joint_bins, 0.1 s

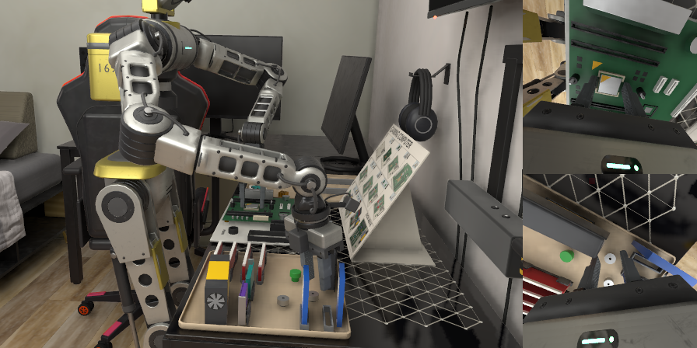R joints 27 57 -38 78 68 -69 -32, 447 -418 810, 13 11 -98, 63 -78 0, 36. L joints 73 24 -120 113 -122 65 11, 280 74 795, 0 0 -100, 100 -1 0, 45. Torso joints 477. Base. Camera 392 -1267 1228, -6 97 -25, 100 7 2

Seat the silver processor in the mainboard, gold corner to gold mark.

128 128 128 128 128 128 128 84 129 128 128 129 129 129 128 117 128 128 128 128
